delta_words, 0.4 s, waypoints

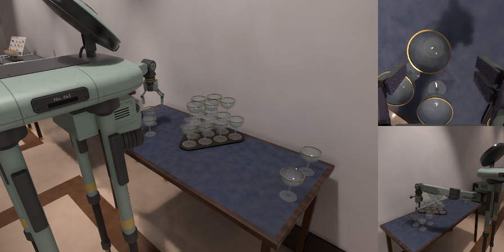R -247 550 1485, 0 99 15, 100 0 0, 106. Base. Camera 714, -1 44 90, 100 3 0

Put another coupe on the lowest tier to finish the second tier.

R left 24 down 17 away 22 tipaway 1 ccw 5
